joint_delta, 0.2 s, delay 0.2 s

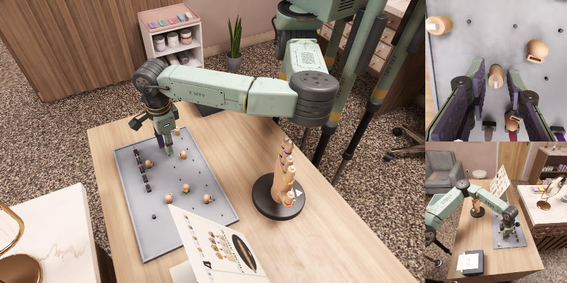R joints -60 100 89 110 80 88 -51, 694 32 40, 0 -1 -100, -2 100 -1, 25. Torso joints 611. Base. Camera 815 594 658, -30 -61 -74, -88 47 -3

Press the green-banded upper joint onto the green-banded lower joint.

R500500500500500500500475 B500500500
